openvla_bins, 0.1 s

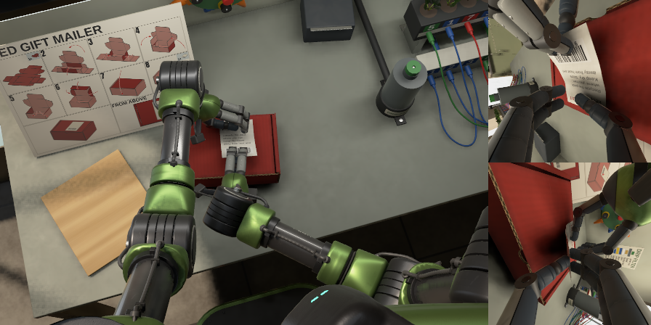R -12 -14 1305, 7 -69 72, -3 -73 -69, 0, tips 0 -7 144, 12 6 146, -12 5 147. L -14 -83 1342, 69 29 66, -71 13 69, 14, tips 0 16 145, 12 -15 146, -12 -15 146. Base. Camera 2168, 0 -30 -95

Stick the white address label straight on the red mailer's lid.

128 128 128 128 128 128 0 128 128 128 128 128 128 128 128 128 128 129 133 128 128 128 29 128 128 128 128 128 128 128 128 128 128 128 128
